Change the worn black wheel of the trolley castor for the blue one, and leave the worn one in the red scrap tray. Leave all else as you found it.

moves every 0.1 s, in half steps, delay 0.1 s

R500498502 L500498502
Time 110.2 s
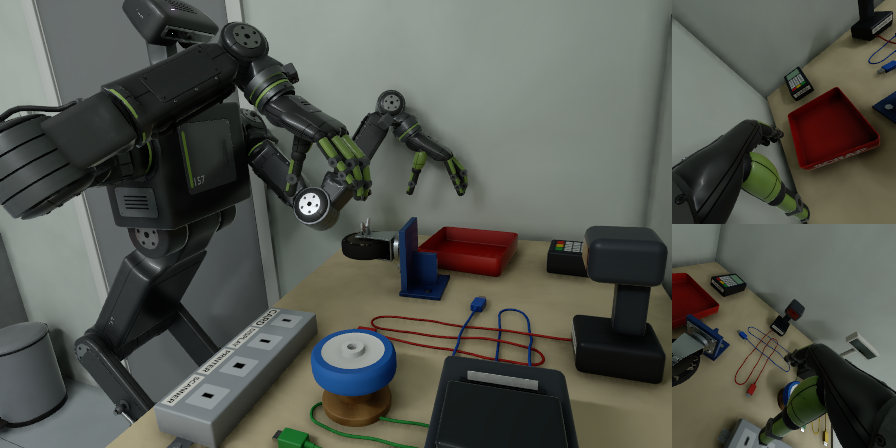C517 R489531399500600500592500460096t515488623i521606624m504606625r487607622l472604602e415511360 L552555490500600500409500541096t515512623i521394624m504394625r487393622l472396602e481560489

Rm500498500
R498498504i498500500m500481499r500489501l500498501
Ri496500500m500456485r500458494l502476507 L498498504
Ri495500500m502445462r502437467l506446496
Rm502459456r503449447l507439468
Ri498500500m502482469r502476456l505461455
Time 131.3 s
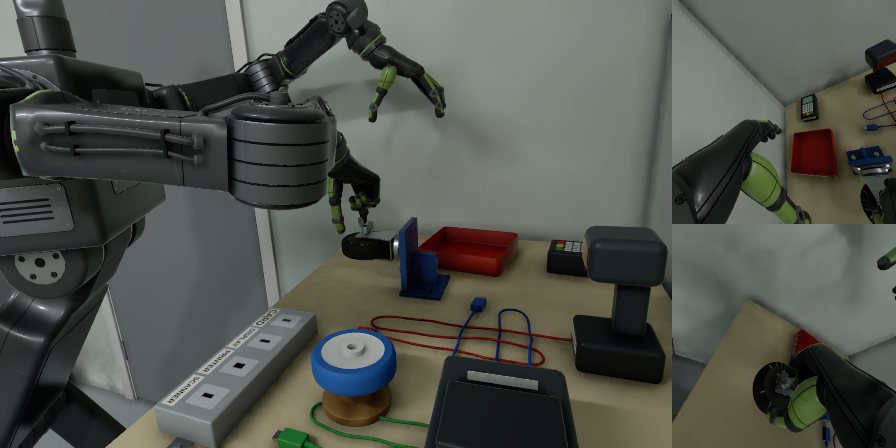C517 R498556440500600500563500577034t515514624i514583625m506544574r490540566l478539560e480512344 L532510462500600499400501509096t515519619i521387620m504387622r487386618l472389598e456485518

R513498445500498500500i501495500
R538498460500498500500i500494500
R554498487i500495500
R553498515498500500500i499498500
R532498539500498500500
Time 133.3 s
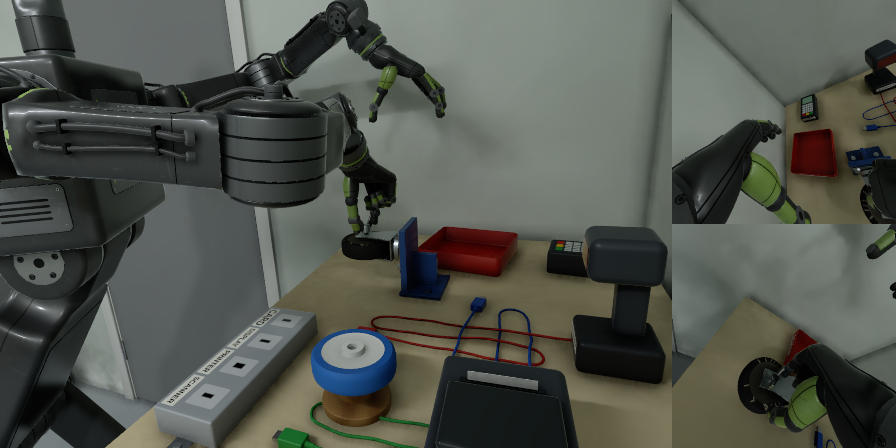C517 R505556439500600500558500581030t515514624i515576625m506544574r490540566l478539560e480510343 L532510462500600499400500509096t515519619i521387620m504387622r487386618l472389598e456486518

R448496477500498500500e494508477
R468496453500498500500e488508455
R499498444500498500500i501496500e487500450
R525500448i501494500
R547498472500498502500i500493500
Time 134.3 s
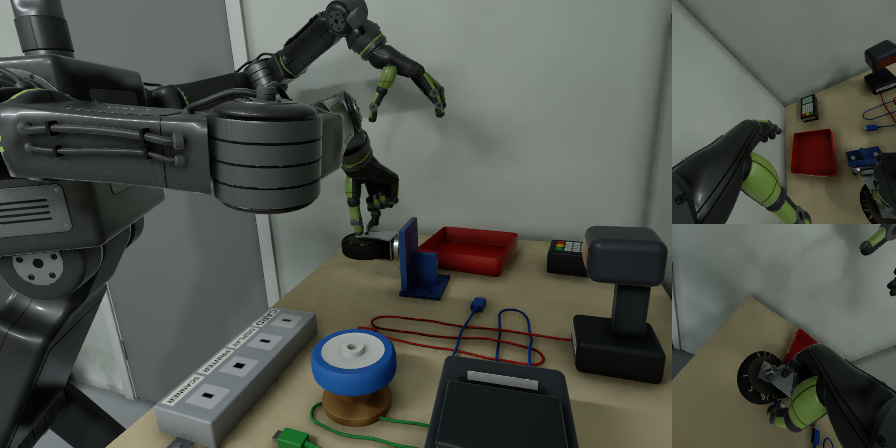C517 R507556435499600500555500584030t515514624i515575625m506544574r490540566l478539560e479510340 L532510462500600500400501509096t515519619i521387620m504387622r487386618l472389598e456486518

R449498511i500505500
R451496485
R470496479i500500501
Ri500499500
Ri500499500
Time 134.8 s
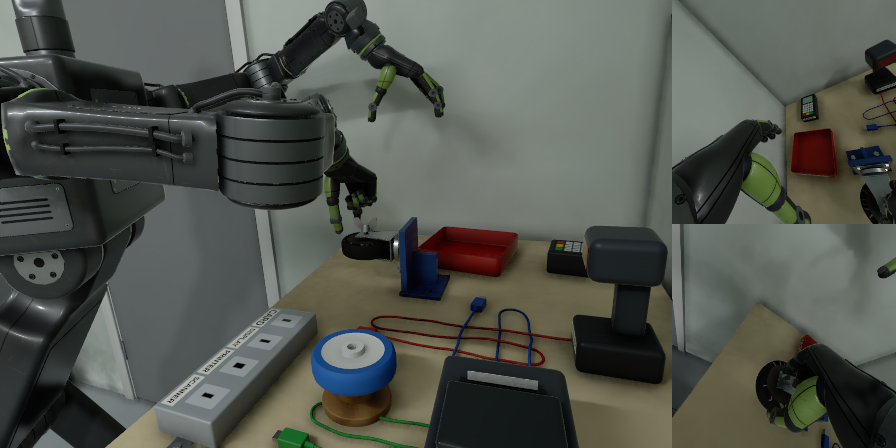C517 R497555438501600500554499584032t515514624i515580625m506544574r490540566l478539560e479511341 L531510462501600499400501509096t515519619i521387620m504387622r487386618l472389598e456485518

hold
hold
hold
R506498503500496500500
R513500509500494500500t500506500i500494500
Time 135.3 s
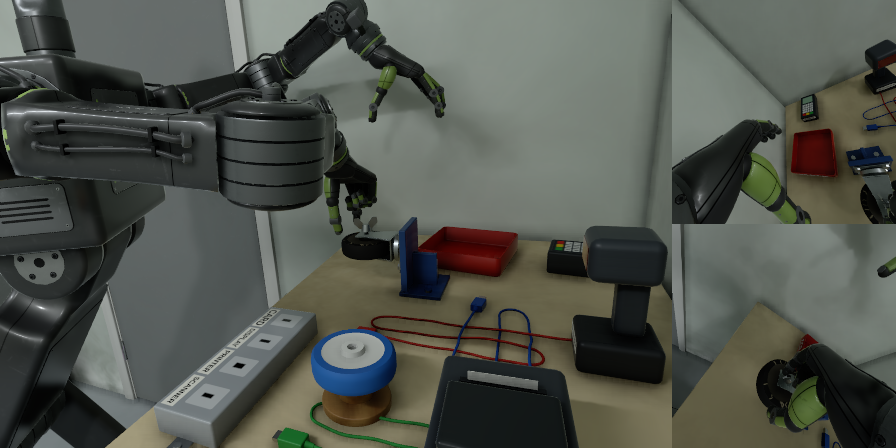C517 R497556438500600500554500584032t515514624i515579625m506544574r490540566l478539560e479511341 L532510462500600499400501509096t515519619i521387620m504387622r487386618l472389598e456486518

R523504514500494500500t500512500i500488500
R527508515500494500500t500502500i500498500
R527512511t500506499i501494499m500500499r500500499l501500499
R521514508t500502500i500496500m500500501r499500500l501500500
R514510503i500496500m500500501r500500501
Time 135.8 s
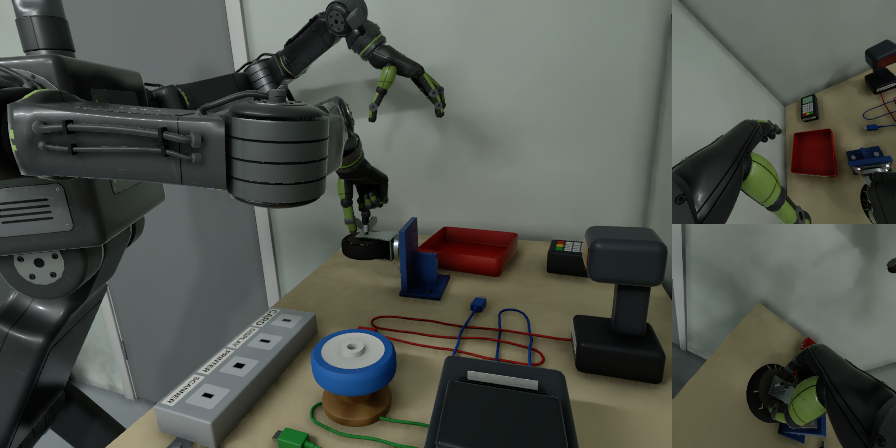C517 R504557441500600500550500587022t515521624i515573625m506544574r490540566l479539559e480511345 L532510462501600499400501509096t515519619i521387620m504387622r487386618l472389598e456485518

R508506501t500502501i500498501m500500501r500500501
Rt500499500i500499500
Rt500505499i500493498m500500498r500500498l500500499
Rt500504500i500494500m500500499r500500499l500501500
Ri500496500l500500501
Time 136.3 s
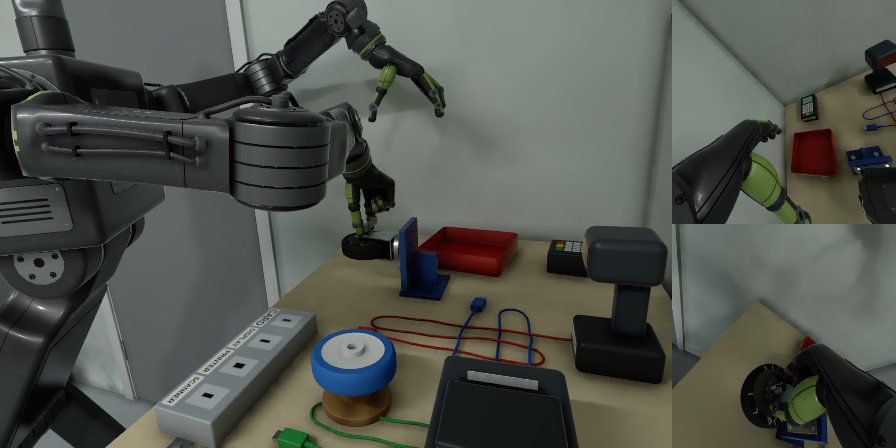C517 R506559442500600500550500587015t515525624i515567625m506543574r490540566l479539559e480512346 L532510462501600499400501509096t515519619i521387620m504387622r487386618l472389598e456485518

Rt500502501i500498501m500500501r500500501l500500501
Rt499503500i500495500
Rt499504500
Rt499505500
Rt500504500i500500499
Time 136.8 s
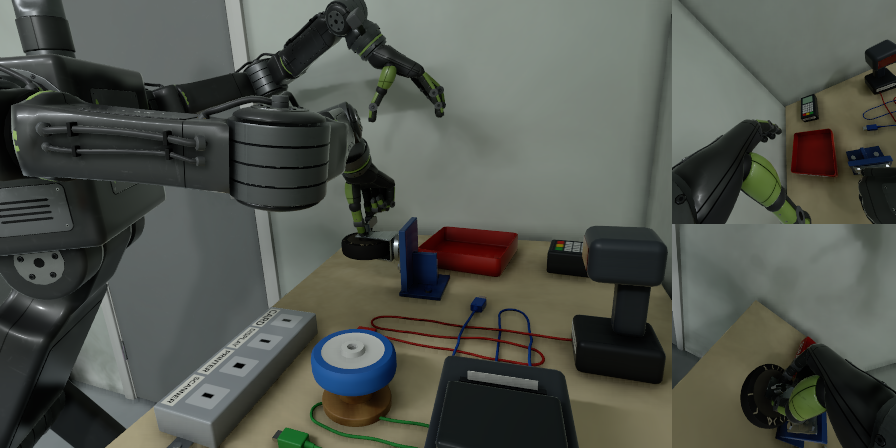C517 R506559442500600500550500587007t515530624i515561626m507543574r490540566l479539560e480512346 L532510462501600499400501509096t515519619i521387620m504387622r487386618l472389598e456485518

Rt501502499i501496499
Rt501507498i502490497m500500498r500500498l500500498
Rt501511496i502485495m500500497r500500497l501500497
R498496498t501513496i502484495m500500497
R498492498m500500497r500500497l501501497
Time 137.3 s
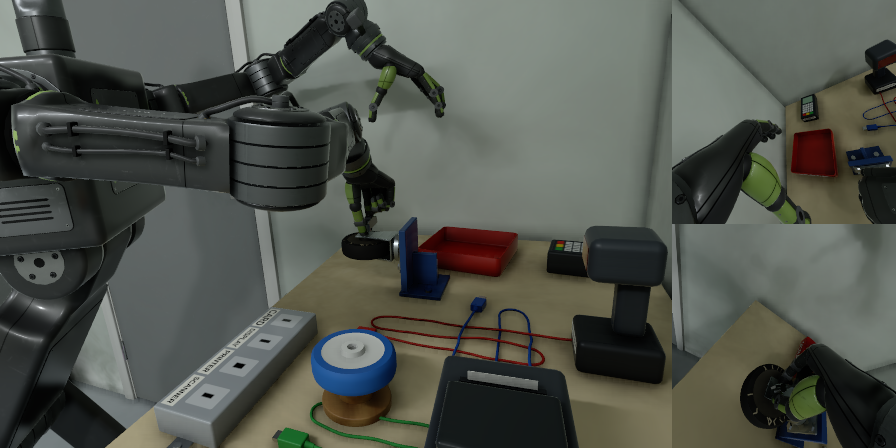C517 R506559442500600500550500587004t515532624i516559625m507544572r490540564l479539558e480512346 L532510462501600499400501509096t515519619i521387620m504387622r487386618l472389598e456485518

R498486498m500500497r500500497
R498478498m500500497l500500498
R496466498t501514496m500500497r500500497l500500498
R496456498
R498446498m500500497r500501497l500501498
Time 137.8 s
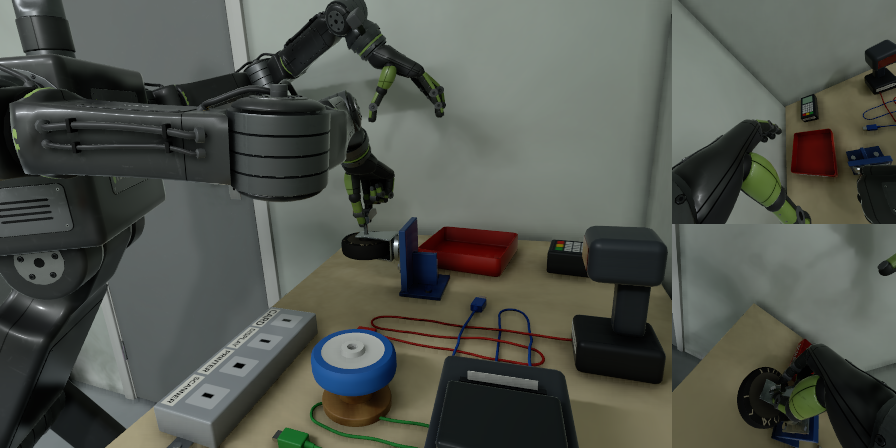C517 R506554442500600500550500587004t515532624i516559626m507544568r490540560l479540554e480510346 L532510462501600499400501509096t515519619i521387620m504387622r487386618l472389598e456485518

R498438498
R500434496m500500497r500501498l500501498
R508436485500504500500
R517438472500510500500
R528440457500516500500m500501498r499501499l500501499
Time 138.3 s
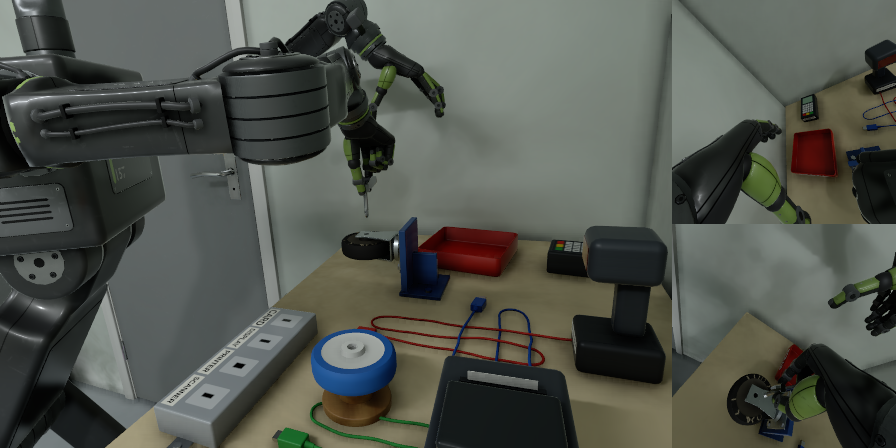C517 R508538441500600500552500586004t515532624i516559626m507544564r490541557l478541552e481501346 L532510462501600499400501509096t515519619i521387620m504387622r487386618l472389598e456485518

R535440445500520500500
R540442440500520502500
R542444438500522500500r500502499
R542444438500522500500
R540444440500522500500 L496498498500498500500
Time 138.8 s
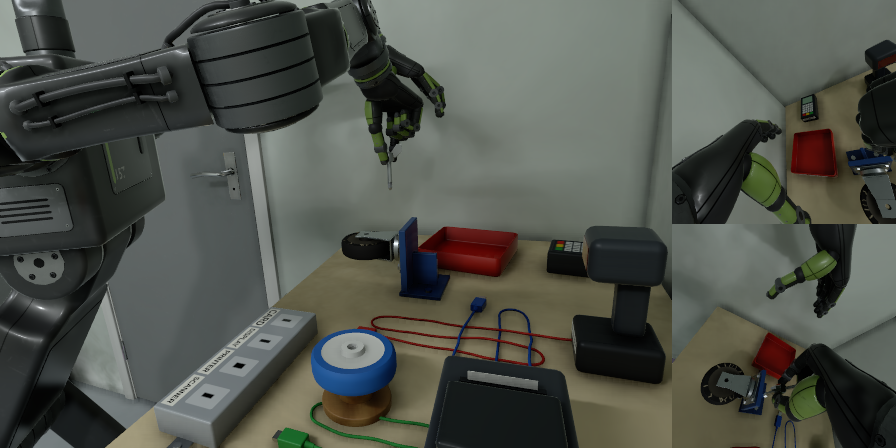C517 R518523426500600500567500574004t515532624i516559626m507545562r490543556l478542551e479493338 L532510462501600499400501509096t515519619i521387620m504387622r487386618l472389598e456485518

R540442440500522500500 L486506497500496500500
R540442440500522500500 L475516492500492500500
R540442438498522500500 L453534485502484500500
R540442440498522500500 L436550480502476500500
R540444440500520500500 L424560476500472500500
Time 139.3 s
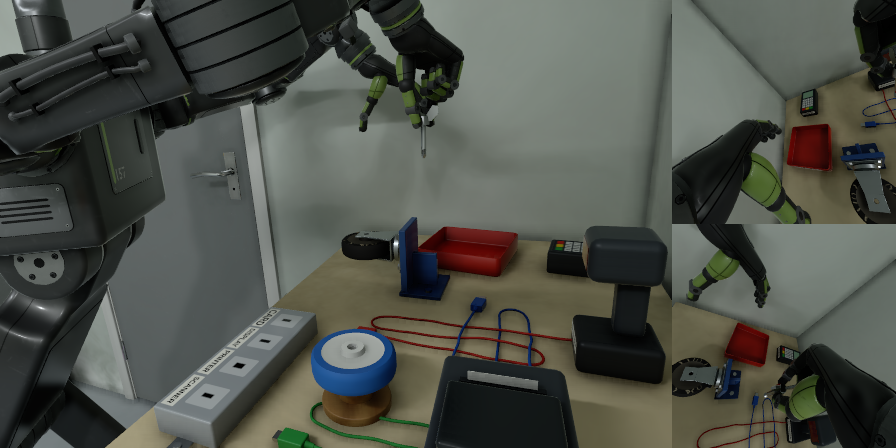C517 R530508410500600500580501559004t515532624i516559626m507545562r490543556l478542551e476486333 L525516460501600500400501500096t515519619i521387620m504387622r487386618l472389598e455487520

R540444440500520498500 L420562474500472500500
R540446442500522498500 L420564472500472502500
R537450445500520500500 L422564472500470502500e513516487
R526462458498514500500 L422566474500470502500e518516480
R514476475498510500500 L428562475500472500500
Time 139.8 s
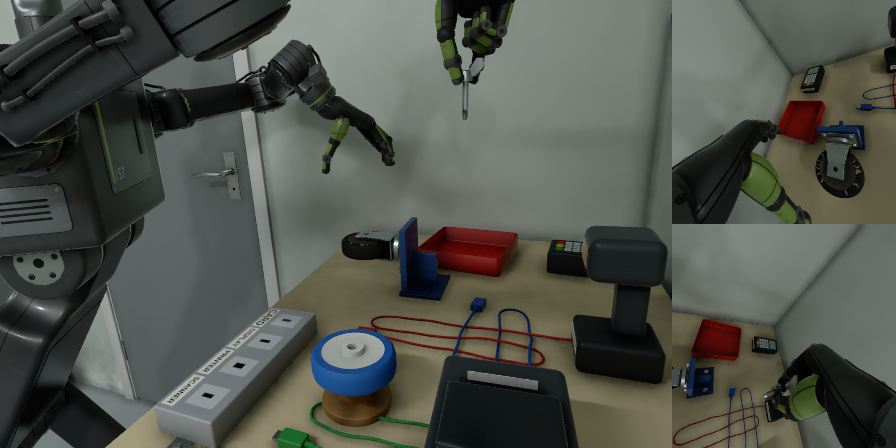C517 R541495395499600500590500543004t515532624i516559626m507545562r490543556l478542551e474479332 L504534453501600500404501473096t515519619i521387620m504387622r487386618l472389598e455492521

R505488488 L444556474500474502500
L468548473500476502500e530512463
R498496500500500498500 L501540472500478502500e530494459
L529532473500482500500
R498496500 L545526474500486500500
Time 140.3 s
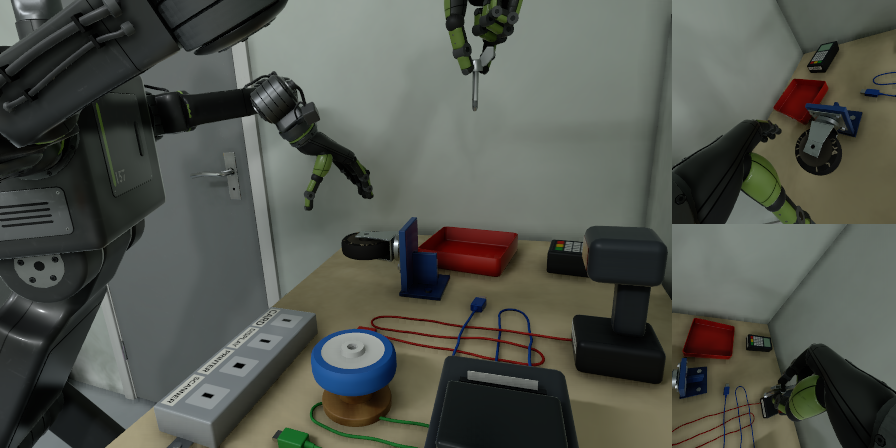C517 R542492393500600500591500541004t515532624i516559626m507545562r490543556l478542551e474477333 L496547447500600499412500452096t515519619i521387620m504387622r487386618l472389598e462496512

L546526478500488500500
L536516483500490500500
L521510490
L509502495500498498500
hold
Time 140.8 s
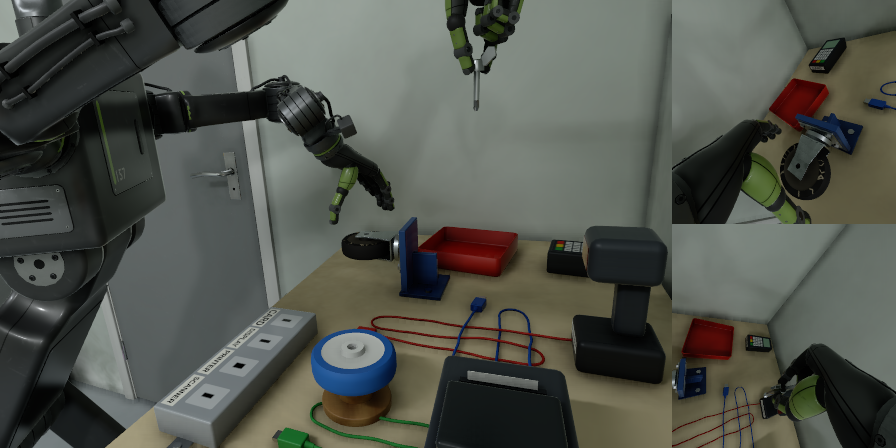C517 R542493393500600500591500541004t515532624i516559626m507545562r490543556l478542551e474477332 L506553442500600500417500445096t515519619i521387620m504387622r487386618l472389598e467498503

hold
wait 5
L498498502
R496498504 L498498504
hold
hold
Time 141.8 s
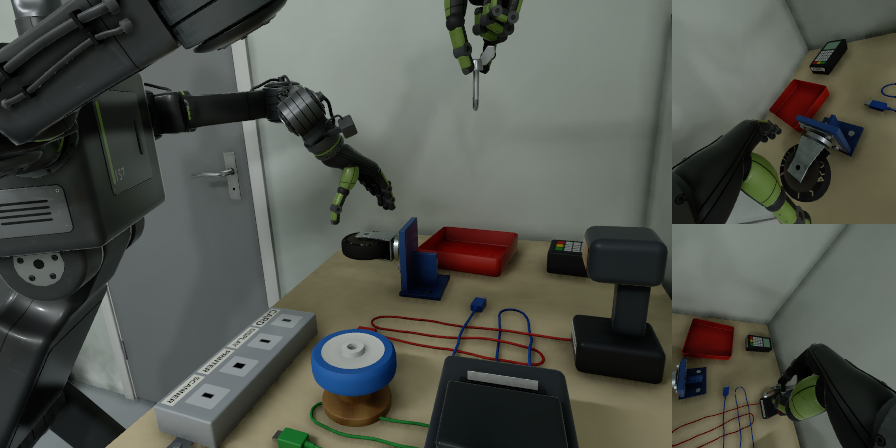C517 R542493393500600500591500541004t515532624i516559626m507545562r490543556l478542551e474477332 L506553442501600500417500445096t515519619i521387620m504387622r487386618l472389598e467499503

hold
L498506500
Rt502514496 L500518500
L500536500500502500500
L502548500e500522500
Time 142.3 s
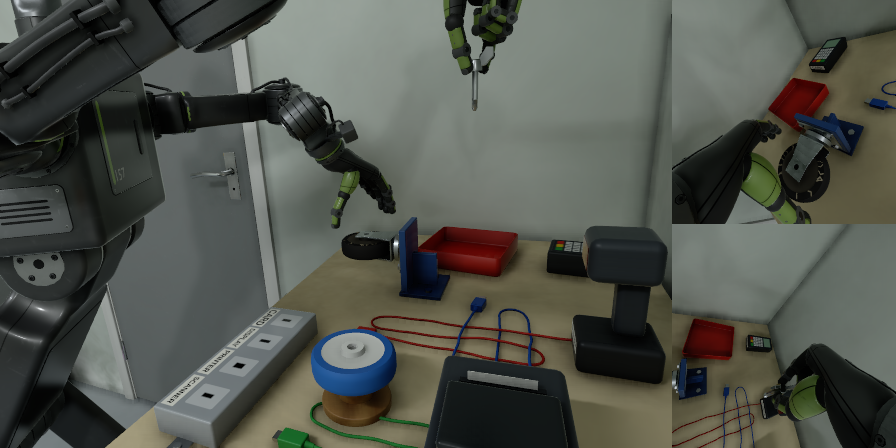C517 R542493393500600500591500541004t515532624i516559626m507545562r490543556l478542551e474477333 L507556442501600500417500445096t515519619i521387620m504387622r487386618l472389598e467500503

L502550500500502500500e500522498
L500542500500502500500e500520498
L498532500
L498518500
L498506500
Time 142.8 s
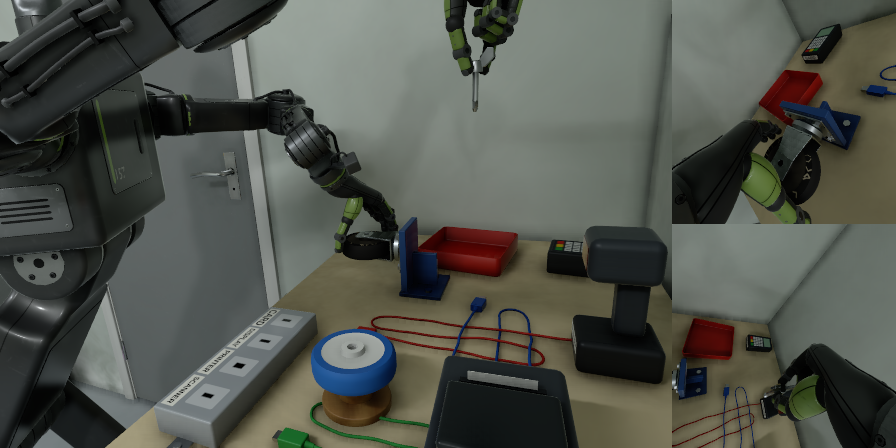C517 R542493393500600500591500541004t515532624i516559626m507545562r490543556l478542551e474477332 L507567442500600500416500446096t515519619i521387620m504387622r487386618l472389598e467505502

hold
hold
Lt500496503i500506504m500506504r500507504l500510506
Lt500488505i500512505m500513503r500513504l500513508
Lt500487505i500513505m500513503r500513503
Lt500496501i500501500m500501500r500505501l500501501
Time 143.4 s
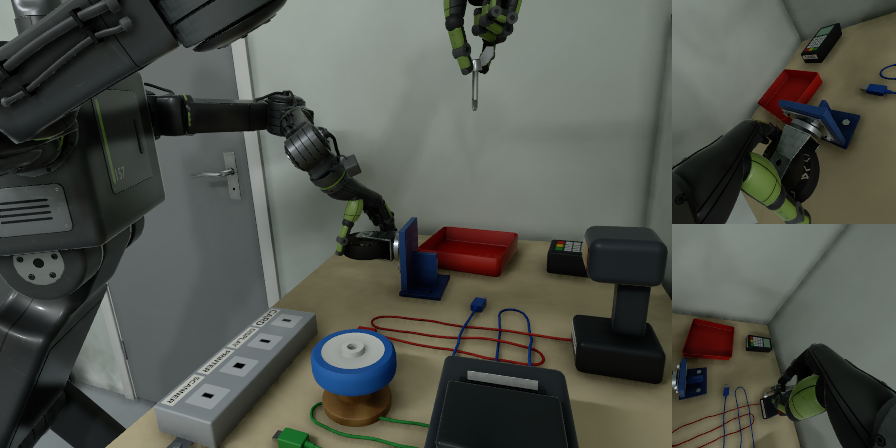C517 R542493393500600500591500541004t515532624i516559626m507545562r490543556l478542551e474477332 L507568442500600500416500446096t515515622i521393623m504393625r487392621l472397603e467506502

Lt500490502i500503501m500498500
Lt500479503i500509502m500501500
Lt501472504i500514504m500506501
Lt501476503i499516504
Lt501472503i499522505m500512501r500506500l501504502
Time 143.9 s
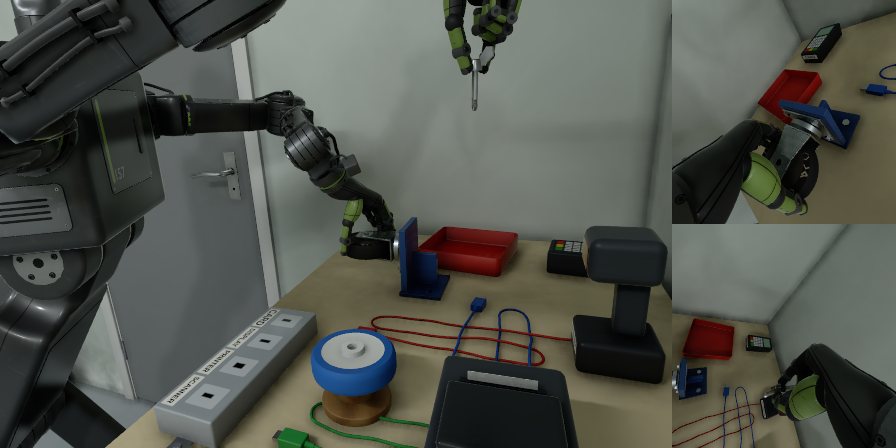C517 R542493393500600500591500541004t515532624i516559626m507545562r490543556l478542551e474477332 L507568442500600500416500446096t515506624i521395624m504396625r487397622l472398604e467506502

Li499524505
Li499523505
hold
L492502503
L485502507
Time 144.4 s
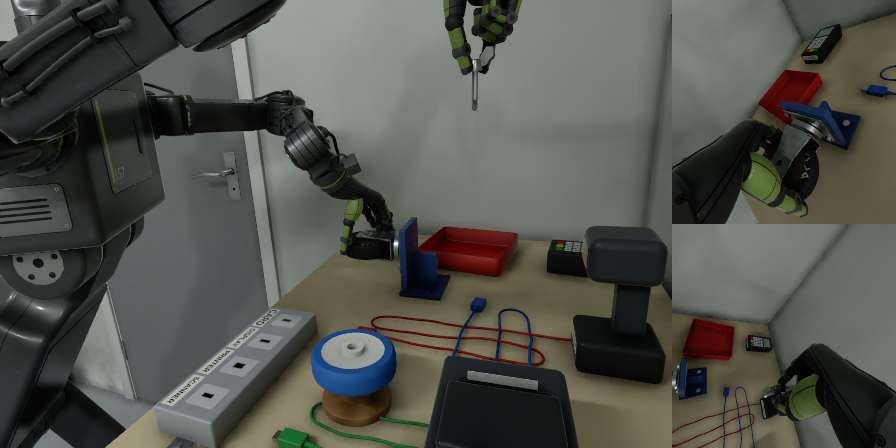C517 R542493393500600500591500541004t515532624i516559626m507545562r490543556l478542551e474477332 L507567442501600500416500446096t514508624i521395625m503398626r487402622l473402606e467506502

L475502512
L462502516
L448504523
L439502528
L435500532e481498532
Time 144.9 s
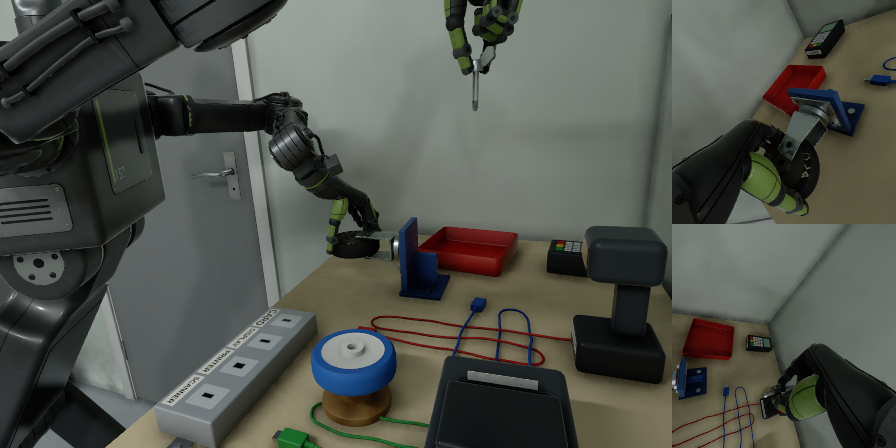C517 R542493393500600500591500541004t515532624i516559626m507545562r490543556l478542551e474477332 L499568446501600500416500446096t515507624i521395625m504398626r487402622l473402606e465506506

L441488530e481492530
L454466522e486480523
L469444513m501509500e492456517
L485426507500502500500e493436511
L503418506500504500500e489438513
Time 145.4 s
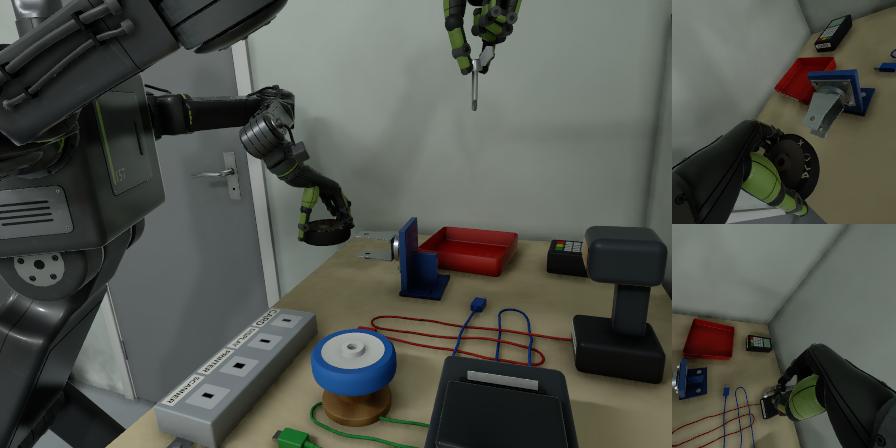C517 R542493393500600500591500541004t515532624i516559626m507545562r490543556l478542551e474477333 L487560452501600499416500446096t515508624i521395625m504398626r487402622l473402606e461502514

L529430507500512500500e485456515
L553452509500520502500e482474516
L579472512500526500500e482486520
L595484513500530498500e486508519
L601490514500534498500e491514513
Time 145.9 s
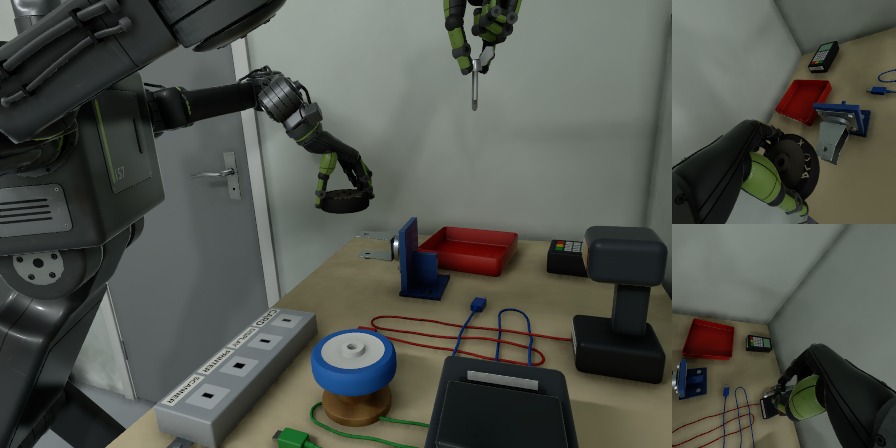C517 R542493393500600500591500541004t515532624i516559626m507545562r490543556l478542551e474477332 L500547454500600500408500461096t515508624i521395625m504398626r487402622l473402606e457491518

L601492514500534500500e498508504
L601492514500534498500e505504494
L603492514498534498500
L603492514498534498500
L603494512500534498500
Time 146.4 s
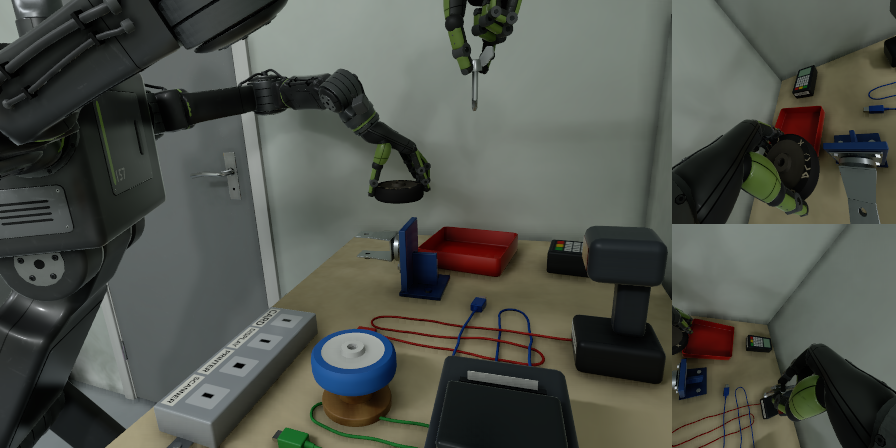C517 R542493393500600500591500541004t515532624i516559626m507545562r490543556l478542551e474477333 L528545458499600500400499491096t515508624i521395625m504398626r487402622l473402606e457493519

L603494512500534498500
L601492512498534498500e535512451
L595492511498534496500e536512443
L588494509500530496500e539512429
L564498506500522498500
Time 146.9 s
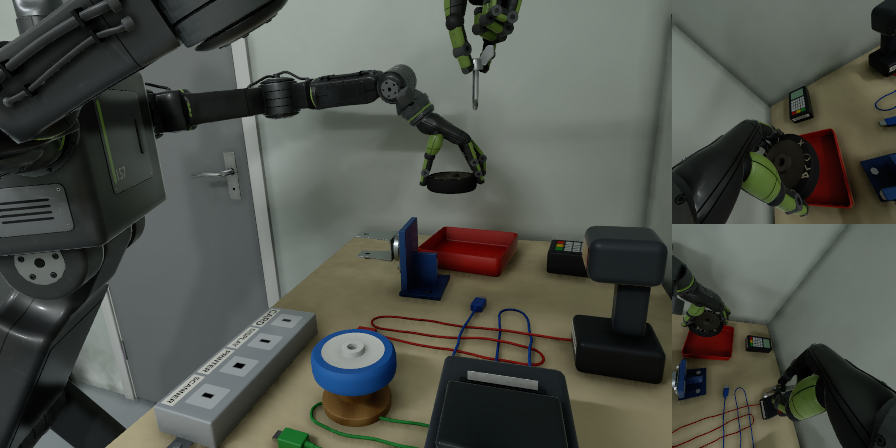C517 R542493393500600500591500541004t515532624i516559626m507545562r490543556l478542551e474477332 L556544462500600500403500523096t515508624i521395625m504398626r487402622l473402606e464496508

L542492502498514498500
L518500500500508498500t500471503i497521504m502509500r500501500
hold
hold
hold
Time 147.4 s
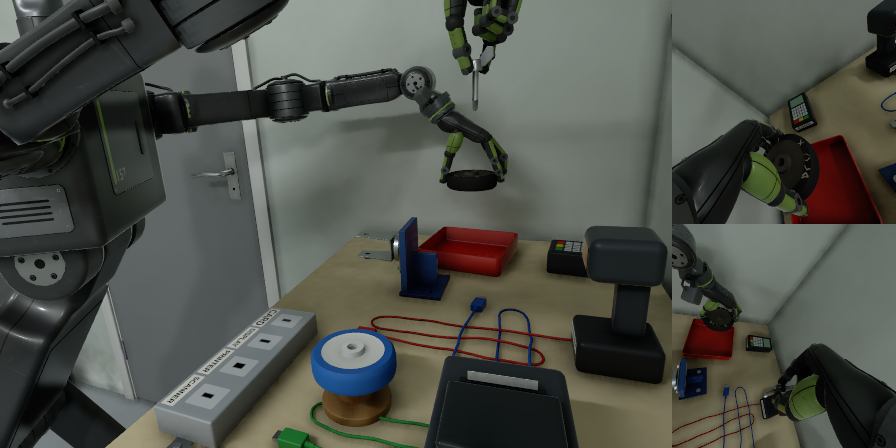C517 R542493393500600500591500541004t515532624i516559626m507545562r490543556l478542551e474477332 L564544463500600500405500532096t515508624i521396625m504398626r487403621l473402606e470498498

hold
hold
hold
L496496500
hold
L494496499
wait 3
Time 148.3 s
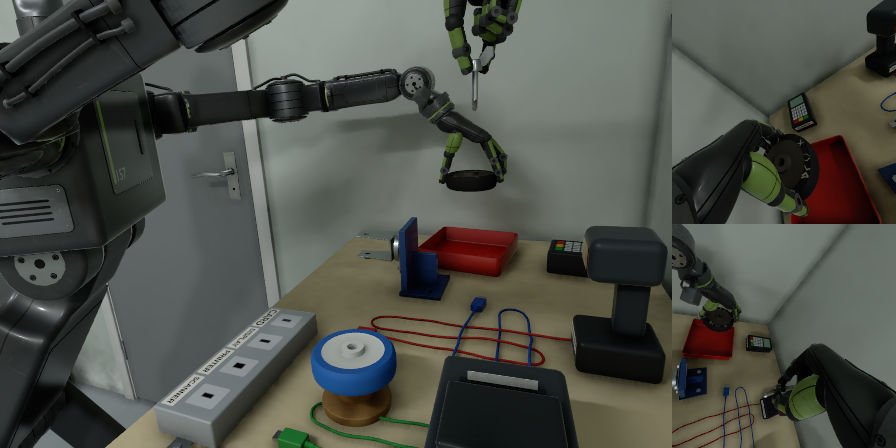C517 R542493393500600500591500541004t515532624i516559626m507545562r490543556l478542551e474477332 L564544463501600500405501532096t515508624i521396625m504398626r487403621l473402606e469498498

L494506497500498500500
L491518493500494500500
L487542491500490500500
L485560488500486500500t501472503
L483572484500486500500
L483572484500486500500
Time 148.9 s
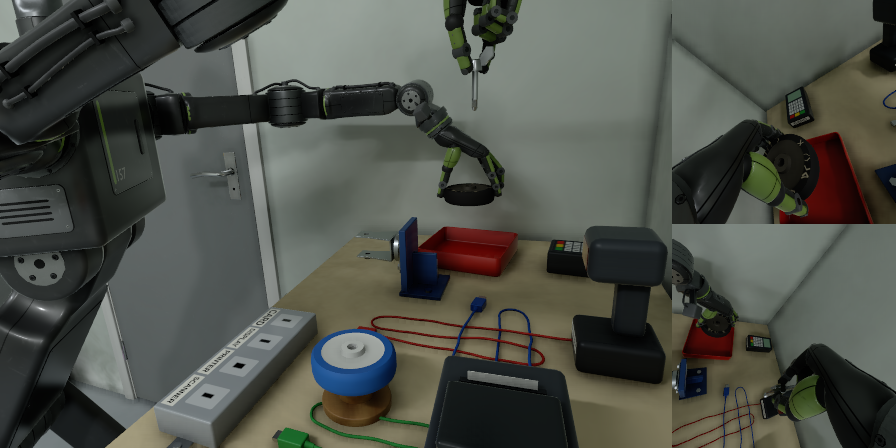C517 R542493393500600500591500541004t515532624i516559626m507545562r490543556l478542551e474477332 L562553461500600500403500525096t515508624i521396625m504398626r487403621l473402606e469502500

L485574487500488500500e501530490
L491570491500492500500e506528482
L494562495
L496556500
L496542500
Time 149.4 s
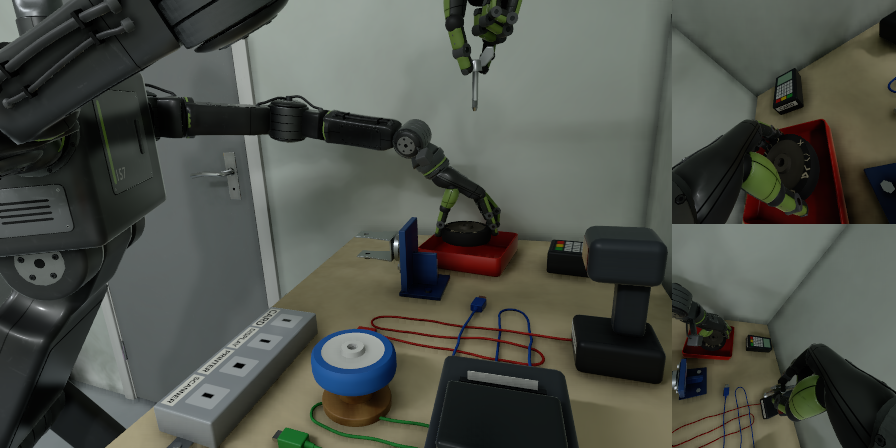C517 R542493393500600500591500541004t515532624i516559626m507545562r490543556l478542551e474477332 L560573458500600500401500517096t515508624i521396625m504398626r487403621l473402606e469510498

L496530500
L496516500
L496510500t500479503i499515503m501506500
Lt500493501i500505501m500502500
Lt500501500i500499500m500499500r500499500l500499500
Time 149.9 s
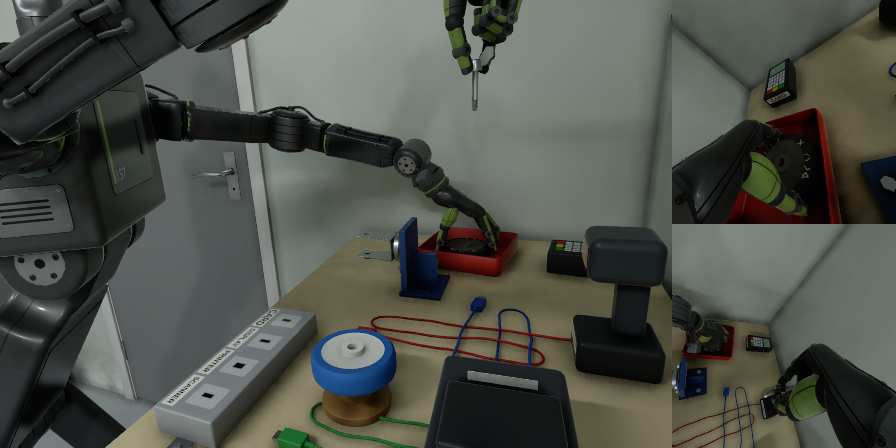C517 R542493393500600500591500541004t515532624i516559626m507545562r490543556l478542551e474477332 L560581458500600499401500517096t515508624i521396625m504398625r487403621l473402606e469515496

Lt500503499i500497499m500497500r500496500l500497499
Lt500504499i499496498m500495499r500494500l500496498
Lt500507497i500493496m500492497r500488498l499490494
Lt501506497i500491495m500495498r500490498l500493495
Lt501505497i501490495l499494496
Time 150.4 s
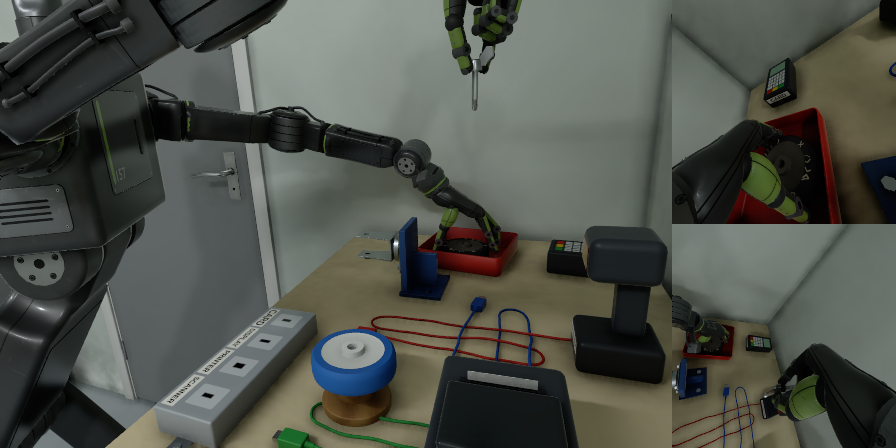C517 R542493393500600500591500541004t515532624i516559626m507545562r490543556l478542551e474477332 L560581458500600499401500517096t514515622i520393624m504392624r487396621l472397603e469515496

Lt500499500i501497498l500498498
Li500500499
hold
Li500498499l499498499
Ll499498499
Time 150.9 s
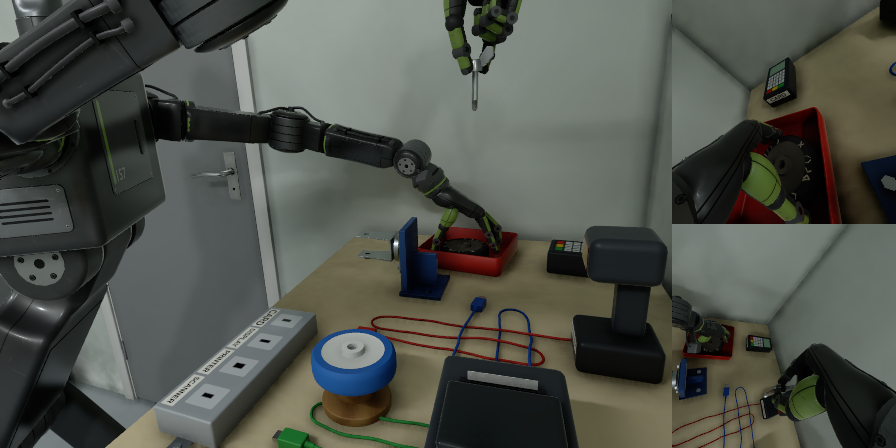C517 R542493393500600500591500541004t515532624i516559626m507545562r490543556l478542551e474477332 L560581458500600499401500517096t515517621i521392623m504390623r487389620l473396602e469515496

Ll499498498
Ll499497498
Li500497498
Ll500498498
L496496500l500498499
L496484500
L496466502i501496497
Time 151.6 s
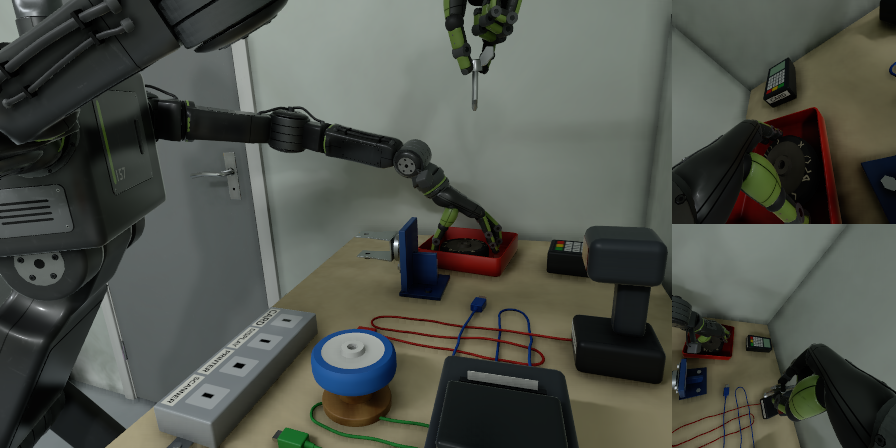C517 R542493393500600500591500541004t515532624i516559626m507545562r490543556l478542551e474477332 L560581458500600499401500517096t515517621i521393623m504390623r487389620l473394601e469515496

L498440502i501496498l499498498
L498416500
L496402498e505450507
L494400497t500503498i500493496m500496498r500496497l500496497e499448508
L489408489500502500500i500493496e504454502
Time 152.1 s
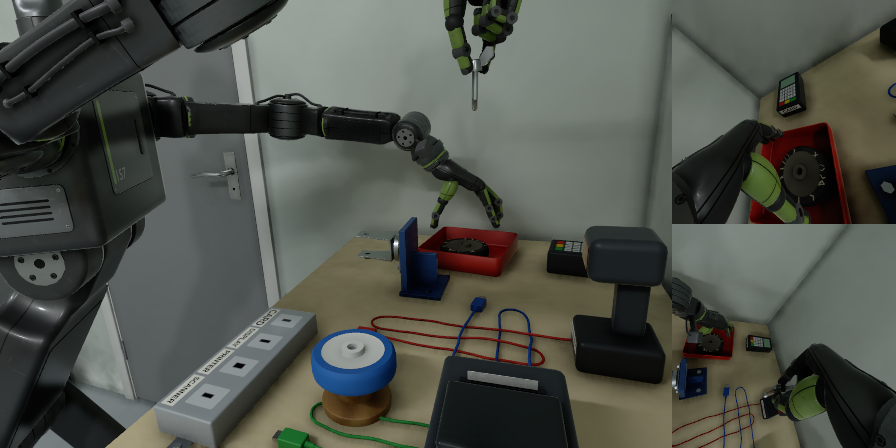C517 R542493393500600500591500541004t515532624i516559626m507545562r490543556l478542551e474477332 L560564458500600500401500517096t515517621i521393624m504390623r487389620l472394601e469506500

L482422476500506500500i500494496
L468448457500512500500i500496497l500496497
L456466435500516500500i500496497l499496497
L445486420500520500500i500496497
L440494412500522500500i500496497
